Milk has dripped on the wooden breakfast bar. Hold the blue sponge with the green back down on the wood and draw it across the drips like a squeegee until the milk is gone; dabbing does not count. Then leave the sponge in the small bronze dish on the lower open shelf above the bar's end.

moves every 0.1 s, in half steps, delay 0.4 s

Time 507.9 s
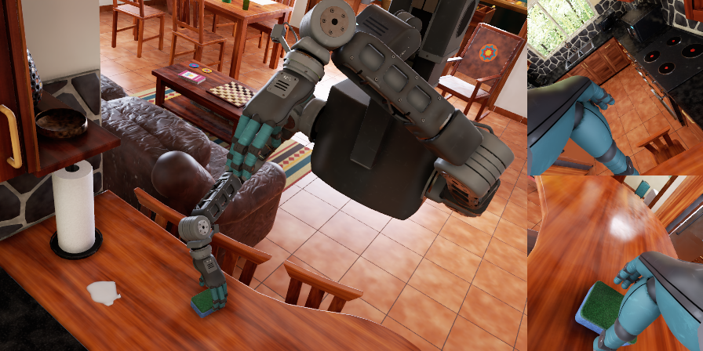C534 R508777490500600500567500425085t515497624i521597625m504597625r488598622e525706584 L514595409500600500557500582096t515512623i521394624m504394625r487393622e609590422

hold
hold
Rt500512500i500489500m500488500r500488500
Ri500488500
Rt500511500i500489500m500488500r500489500
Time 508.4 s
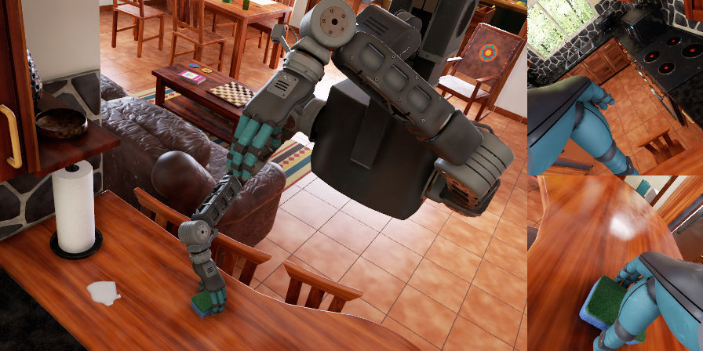C534 R508781490500600500567500426085t515497624i521597625m504597625r488598622e525707583 L514596409500600500557500582096t515512623i521394624m504394625r487393622e609590422

Rt500499500i500501500m500499500r500495500
Rt500513500i500493500m500496500r500495500
Rt502531495i500483498m500491498r500495500
Rt504547487i499473495m500485497
Rt504543485i499474494m500483497r500493500
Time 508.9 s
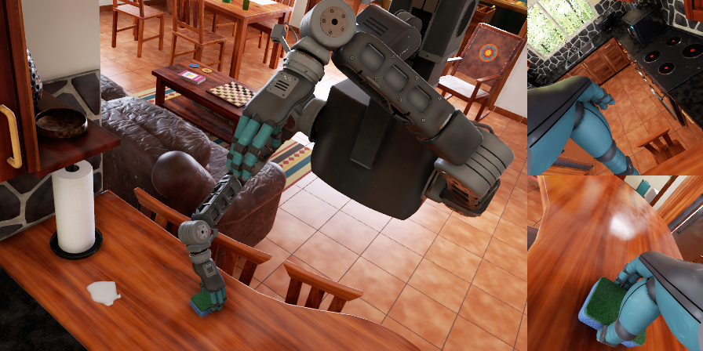C534 R508780490500600500567500425063t515508625i521585626m504585625r488585622e525707583 L514596409500600500557500582096t515512623i521394624m504394625r487393622e609590422

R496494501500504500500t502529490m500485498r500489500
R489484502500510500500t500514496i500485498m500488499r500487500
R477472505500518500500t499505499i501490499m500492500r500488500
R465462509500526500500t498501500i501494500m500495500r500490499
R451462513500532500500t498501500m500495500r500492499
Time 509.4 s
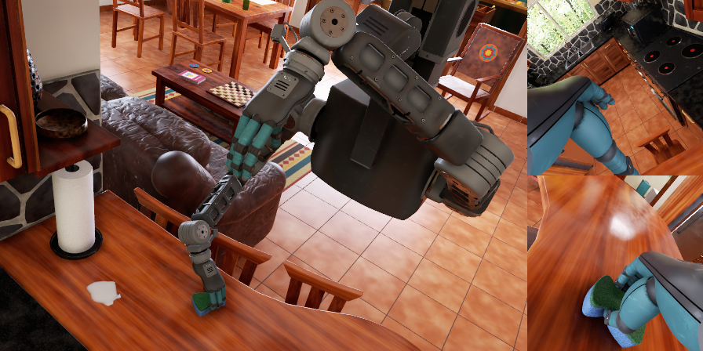C534 R508780490500600500567500425022t518536620i520571624m504574624r487580622e525707583 L514596409500600500557500582096t515512623i521394624m504394625r487393622e609589422

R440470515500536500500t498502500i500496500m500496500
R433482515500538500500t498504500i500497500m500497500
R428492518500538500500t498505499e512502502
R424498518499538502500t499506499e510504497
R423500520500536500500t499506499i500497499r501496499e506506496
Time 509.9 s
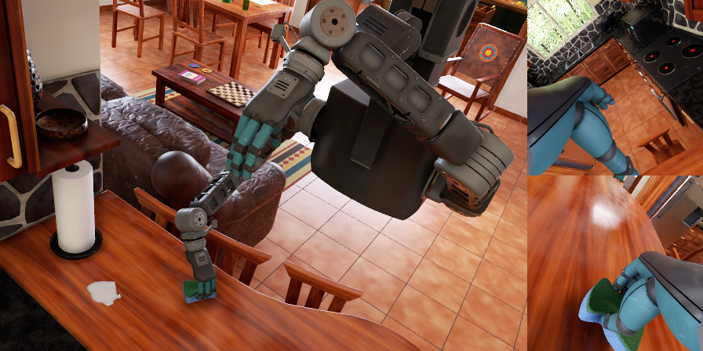C534 R499772492500600500549500413030t517525624i521569625m504569625r487568622e527705587 L514596409500600500557500582096t515512623i521394624m504394625r487393622e609589422

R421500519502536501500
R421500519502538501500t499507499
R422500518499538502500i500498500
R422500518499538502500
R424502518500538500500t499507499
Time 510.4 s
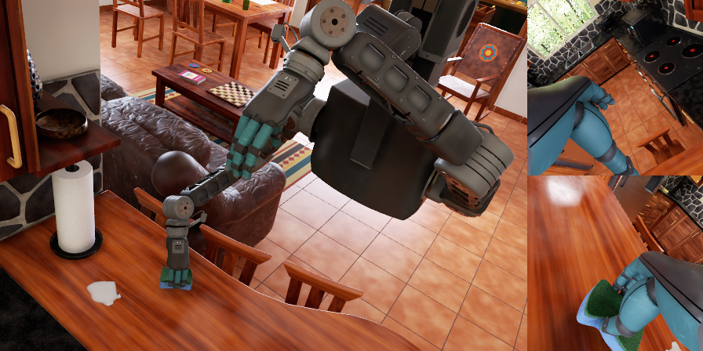C534 R480771497501600500517500401036t517519625i521570626m504569626r487566622e529705588 L514596409500600500557500582096t515512623i521394624m504394625r487393622e609590422

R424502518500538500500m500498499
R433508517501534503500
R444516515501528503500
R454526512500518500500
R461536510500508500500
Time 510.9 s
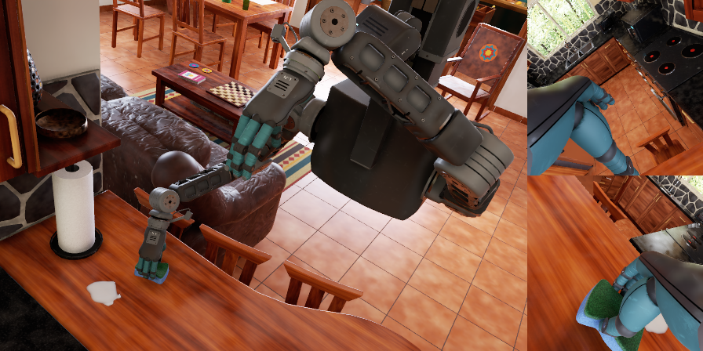C534 R459771502501600500482500402038t517518625i521572626m504569626r487566622e527707584 L514595409500600500557500582096t515512623i521394624m504394625r487393622e609590422

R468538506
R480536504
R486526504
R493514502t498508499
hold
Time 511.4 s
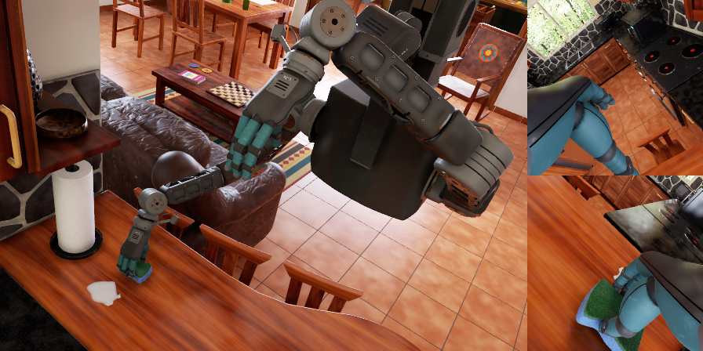C534 R446777505500600500465500406039t517517625i521572626m503570626r487566622e524709579 L514595409500600500557500582096t515512623i521394624m504394625r487393622e609590422

R501504503
hold
R496504492
R491504478
R485502459
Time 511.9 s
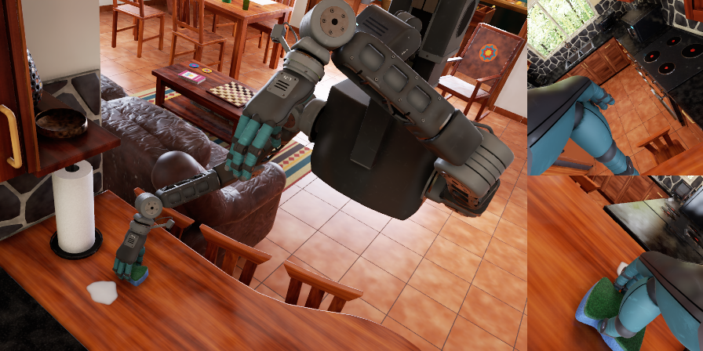C534 R444781505500600500465500406039t518517625i521572626m503570625r487565622e522709576 L514596409500600500557500582096t515512623i521394624m504394625r487393622e609590422

R481502445r500498500
R479502438
R479502438
R479502438
R480502436
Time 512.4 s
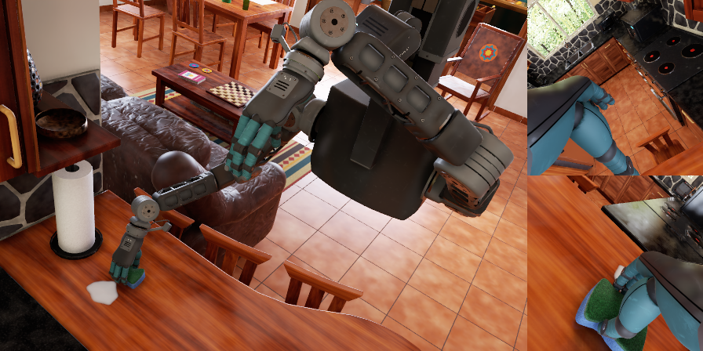C534 R441781500500600501465501406040t517515625i521571626m503569625r488565622e519710573 L514596409500600500557500582096t515512623i521394624m504394625r487393622e609590422

R480502436
R480502436
R479502438
R477502439
R467502455
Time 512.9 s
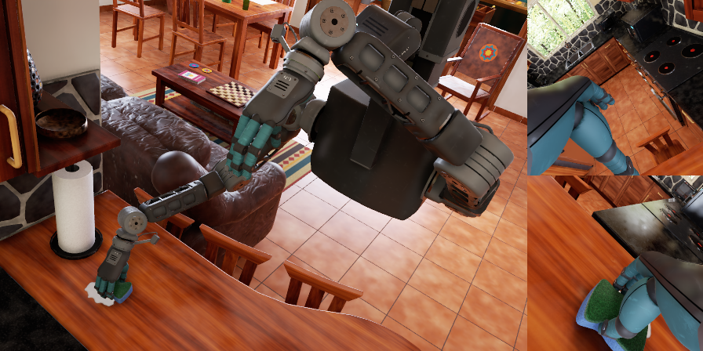C534 R435781484500600501465501406040t516515625i521571626m503569625r487565622e512710560 L514596409500600500557500582096t515512623i521394624m504394625r487393622e609590422

R454502480
R450502510
R457502532
R479504548
R501504559
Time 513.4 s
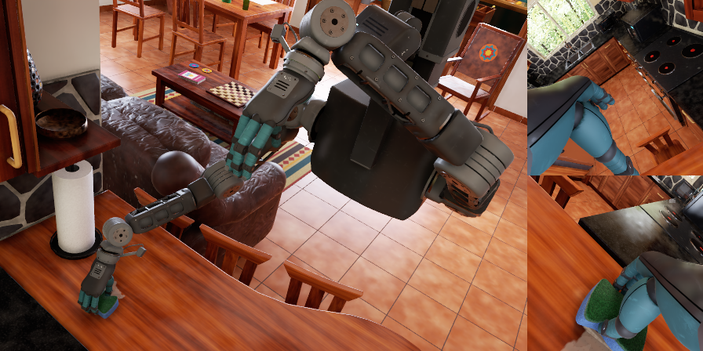C534 R428781471501600500465501406040t517515625i521571626m503569625r487565622e504707545 L514596409500600500557500582096t515512623i521394624m504394625r487393622e609590422

R518504563
R525504563
R527506564
R527506564
R527506564r500498499
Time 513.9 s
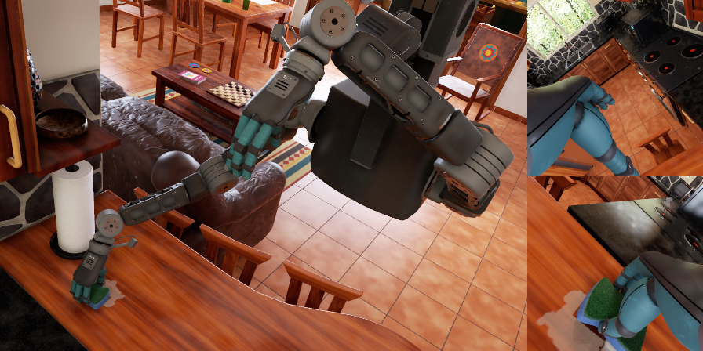C534 R422781481500600500465500406039t517517625i521572626m503570626r487566622e500704546 L514595409500600500557500582096t515512623i521394624m504394625r487393622e609590422

R527506564
R524506559
R521504550r500498499
R515504535
hold
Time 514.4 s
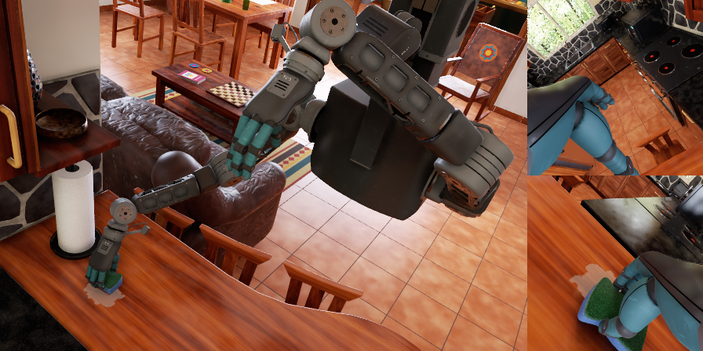C534 R427781496500600500465500406039t516517625i521572626m503570626r487567622e507707561 L514595409500600500557500582096t515512623i521394624m504394625r487393622e609590422

Rr501499500
hold
hold
R504484508r500498499
R505462516
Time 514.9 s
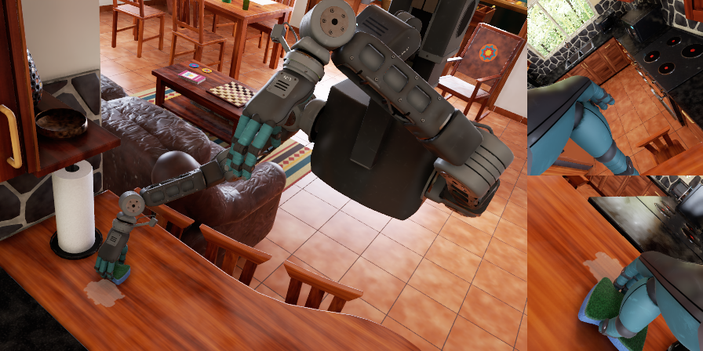C534 R430781504500600500465500406039t516517625i521572626m503570626r487568622e511707570 L514595409500600500557500582096t515512623i521394624m504394625r487393622e609590422

R502436530
R502416539r500499499
R502404549
R503404558
R503406565r500499500
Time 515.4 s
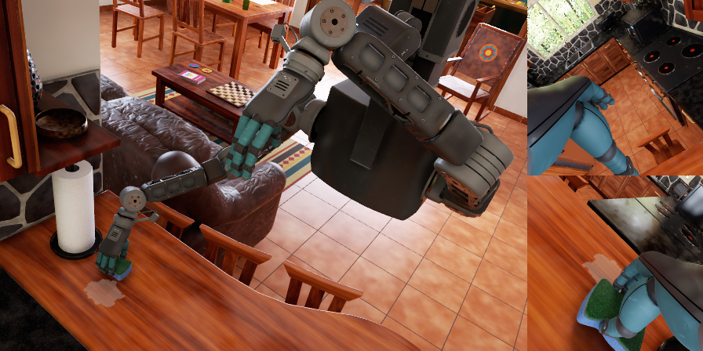C534 R431776507500600500465500406039t516517625i521572626m503570626r487568622e512707572 L514596409500600500558500582096t515512623i521394624m504394625r487393622e609590422

R503406566
R503408566
R501406564
R500404561
R501402558
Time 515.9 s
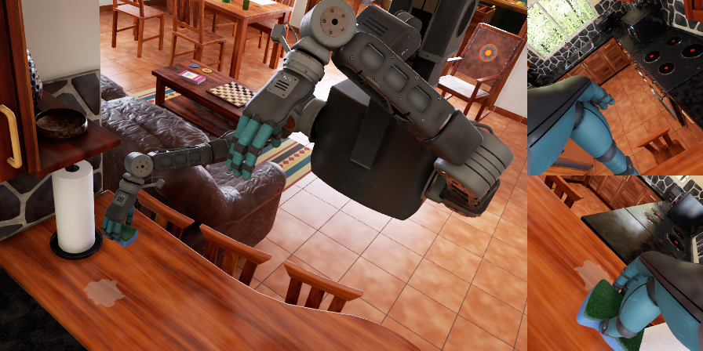C534 R432751521500600500465500406039t516517625i521572626m503570626r487570622e515700588 L514595409500600500557500582096t515512623i521394624m504394625r487393622e609590422

R502400549
R502396543
R500392538
R500392532
R500390523
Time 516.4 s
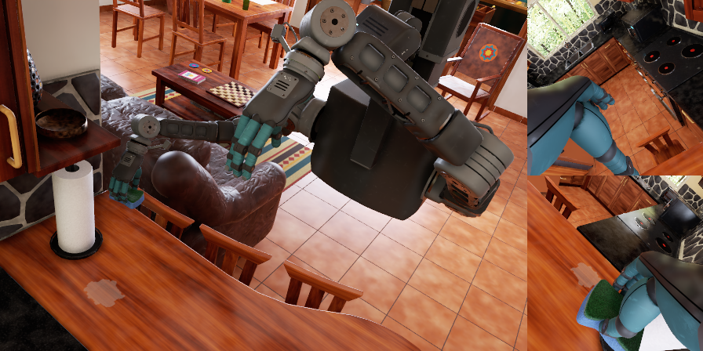C534 R432726537500600500466500406039t516517625i521572626m503570626r487570622e517692599 L514596409500600500557500582096t515512623i521394624m504394625r487393622e609590422

R500388517
R498386512
R498386506
R499386502503502499500
R500386500
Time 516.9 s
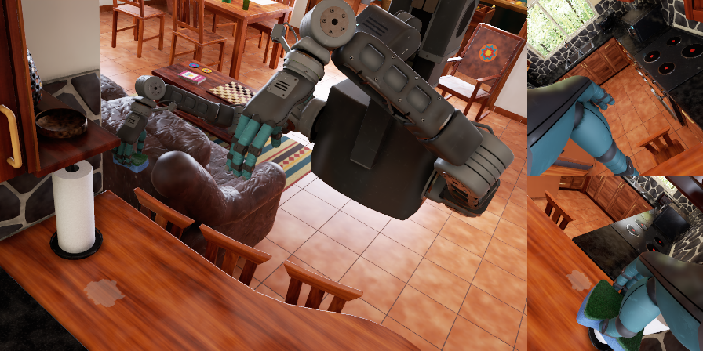C534 R433697545500600500466500406039t516517625i521572626m503570626r487570622e514686603 L514596409500600500557500582096t515512623i521394624m504394625r487393622e609590422

R498386499
R496388499
R489390488
R479396474e446420486
R463418449e449414482
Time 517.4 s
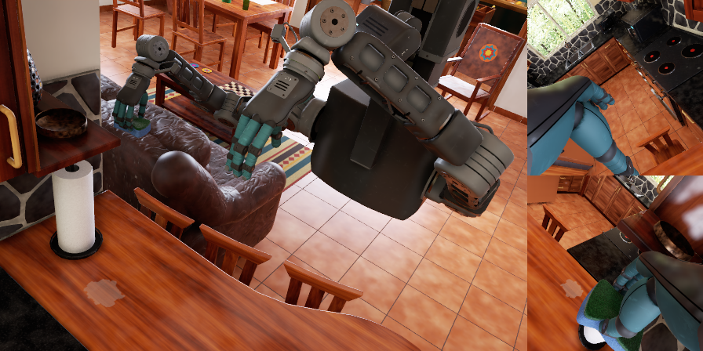C534 R433667547500600501465501406039t516517625i521572626m503570626r487570622e502676602 L514596409500600500557500582096t515512623i521394624m504394625r487393622e609590422

R446448429e453418476
R436478415e459422471
R433496411
R432506409
R432508409
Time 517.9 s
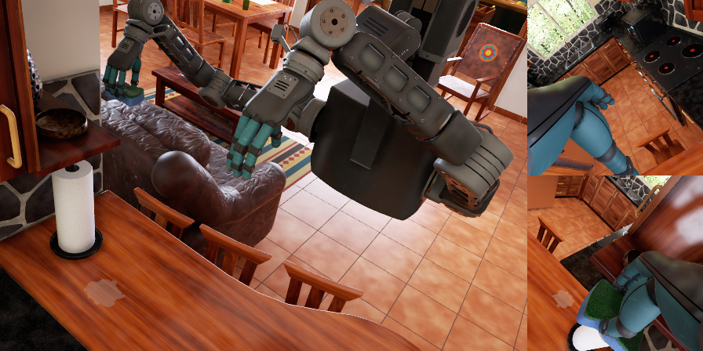C534 R427642539500600501465501406039t516517625i521572626m503570626r487570622e488657598 L514596409500600500557500582096t515512623i521394624m504394625r487393622e609590422

R434508414
R440508422
R454506442
R469504462
R483504481
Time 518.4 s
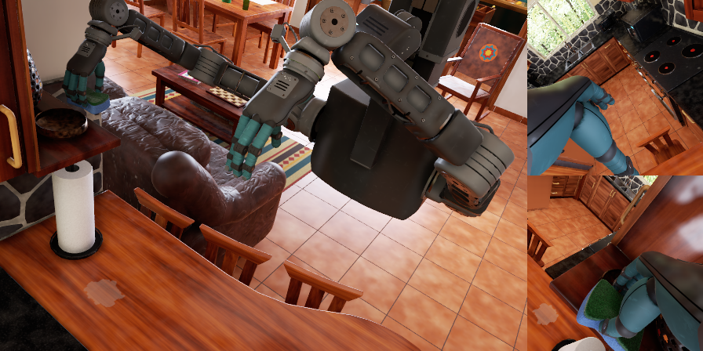C534 R410640515501600501465501406039t516517625i521572626m503570626r487570622e478636589 L514596409500600500557500582096t515512623i521394624m504394625r487393622e609589422

hold
hold
hold
R494508492
R491516484497498501500
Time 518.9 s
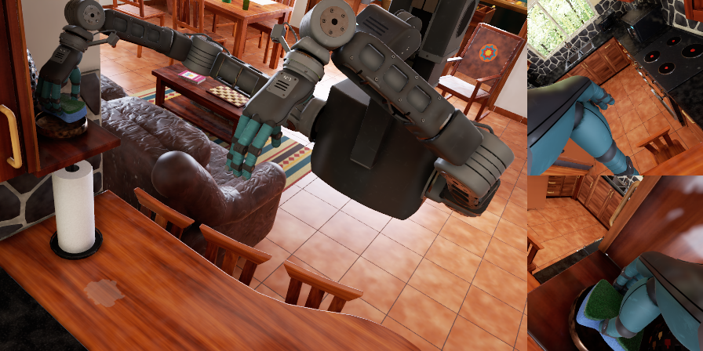C534 R401641504500600501465501406039t516517625i521572626m503570626r487570622e474623578 L514595409500600500557500582096t515512623i521394624m504394625r487393622e609589422

R492526487e496510494
R497532497
R500534500
R500528500
R500518500
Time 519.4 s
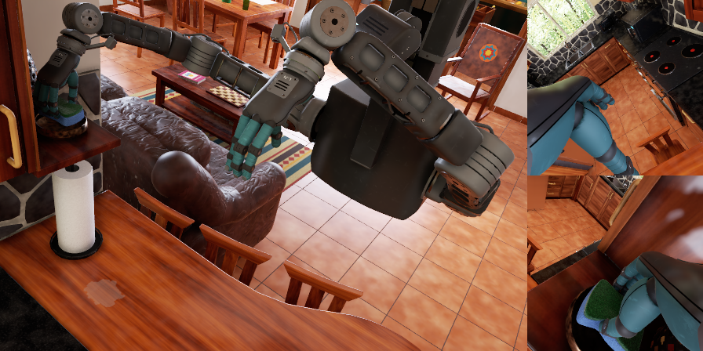C534 R400643502500600500466500406039t516517625i521572626m503570626r487570622e473623577 L514595409500600500557500582096t515512623i521394624m504394625r487393622e609589422

hold
hold
hold
R501500503t499506500i500499500m501499500r501501500
R502500505t499499500i500507500m501507500r500509500
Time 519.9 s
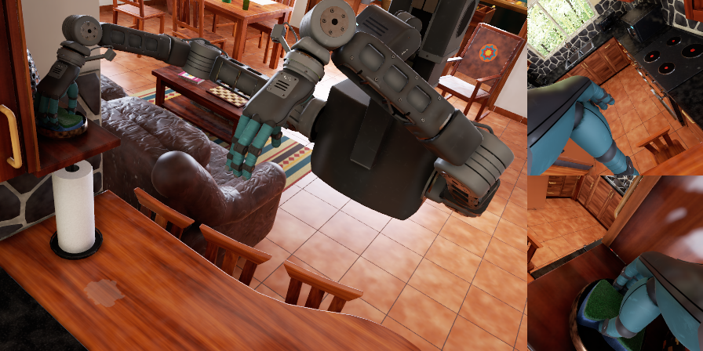C534 R400650502500600500466500406039t516517625i521572626m503570626r487570622e473626578 L514596409500600500557500582096t515512623i521394624m504394625r487393622e609590422

R504500508t499490500i500515500m500516500r500517500
R504498508t499488499i500516499m500517499r500518499
R504496506t499490499i500513499m500514499r501514499
R504494506i500506499m500507499r500506499
R503492503t500498500i500501500m500502500r500501500
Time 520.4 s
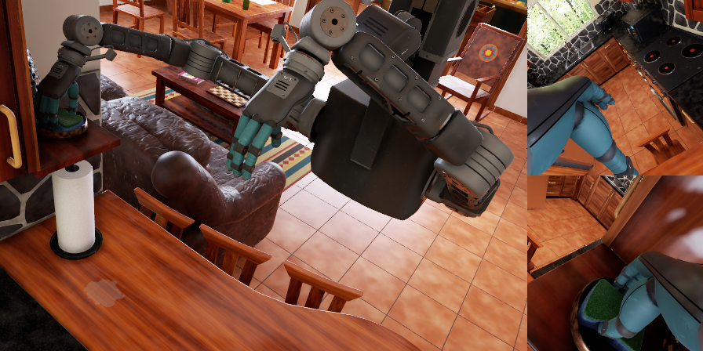C534 R400650502500600500466500406047t516514625i521577626m504576626r487576622e473626579 L514596409500600500557500582096t515512623i521394624m504394625r487393622e609590422

R502488501m500499500
R500478500
R500470500t500501500
R503456503
R510448514
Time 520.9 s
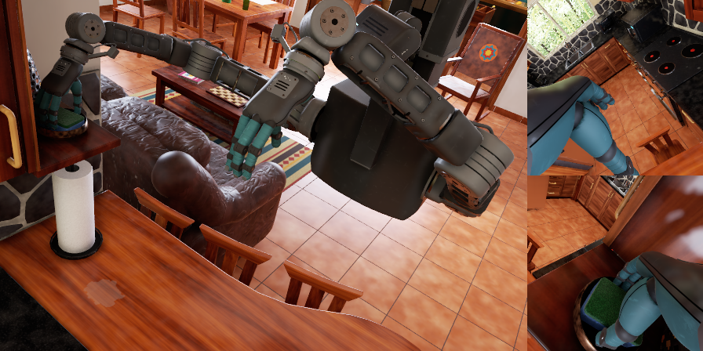C534 R401649504500600500466500406073t515503625i521591625m504591625r487591621e474627580 L514596409500600500557500582096t515512623i521394624m504394625r487393622e609590422

R528458541
R550478570
R562494585
R563498587
R562500589
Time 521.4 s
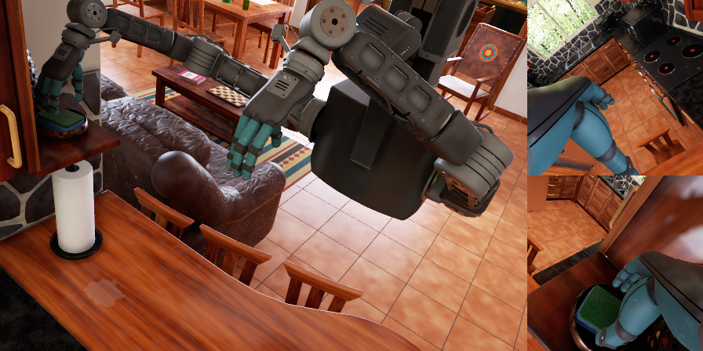C534 R402638506500600500466499406072t515504625i521590626m504590625r487591622e474624579 L514595409500600500557500582096t515512623i521394624m504394625r487393622e609590422

R562500589501500498500e530572536
R561500582
R552500575
R540500556
R527500537
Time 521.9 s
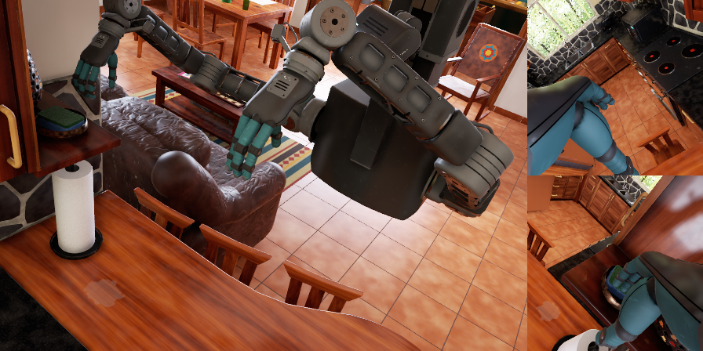C534 R418637528499600499466499406072t515504625i521590626m504590625r487591622e480643592 L514596409500600500557500582096t515512623i521394624m504394625r487393622e609590422

R515500518
R504500506
hold
hold
R500500500
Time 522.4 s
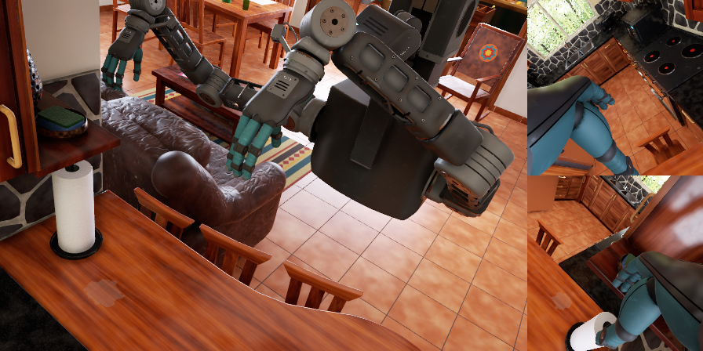C534 R429637543499600499466499406072t515504625i521590626m504590625r487591622e486655597 L514596409500600500557500582096t515512623i521394624m504394625r487393622e609590422

hold
hold
hold
hold
hold
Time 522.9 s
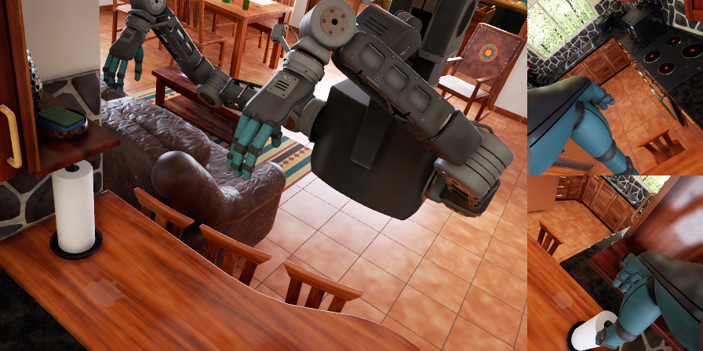C534 R429637544500600500466500406072t515504625i521590626m504590625r487591622e486655597 L514596409500600500557500582096t515512623i521394624m504394625r487393622e609590422

hold
hold
hold
hold
hold
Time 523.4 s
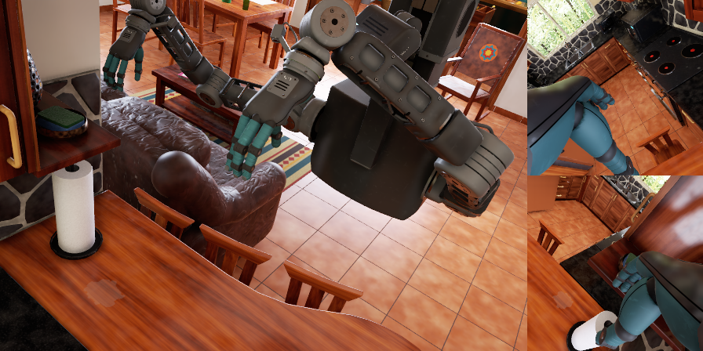C534 R429637544500600500466500406072t515504625i521590626m504590625r487591622e486655597 L514596409500600500557500582096t515512623i521394624m504394625r487393622e609590422

hold
hold
hold
hold
hold
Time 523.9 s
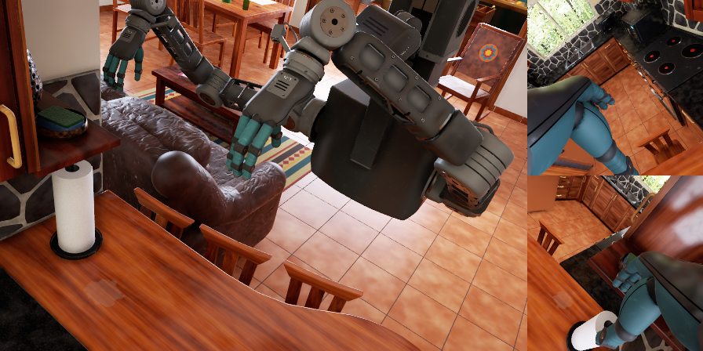C534 R429637544500600500466500406072t515504625i521590626m504590625r487591622e486655597 L514596409500600500557500582096t515512623i521394624m504394625r487393622e609590422

done
